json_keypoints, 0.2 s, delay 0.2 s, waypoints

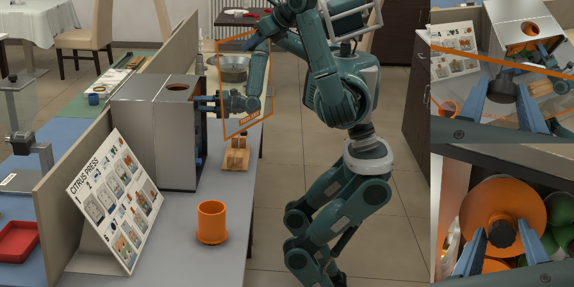R 558 55 1018, 100 0 0, 0 -47 -88, 41. L 343 388 1324, 66 -36 -67, -48 -88 -1, 35. Base. Camera 253 1855 1685, 12 -90 -41, -99 -13 -1
{"right": {"points": [438.1, 54.9, 1017.5, 558.0, 70.1, 1044.7, 558.2, 40.9, 990.7]}, "left": {"points": [264.2, 430.5, 1404.3, 329.6, 363.5, 1324.2, 356.2, 411.8, 1324.6]}, "base": [0.0, 0.0, 0.000]}

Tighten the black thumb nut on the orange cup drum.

{"right": {"points": [437.6, 54.7, 1018.0, 557.6, 60.2, 1027.6, 557.7, 50.1, 1008.7]}, "left": {"points": [263.4, 430.4, 1405.5, 337.5, 378.7, 1325.9, 347.1, 396.2, 1326.1]}, "base": [-0.5, 0.1, 0.000]}
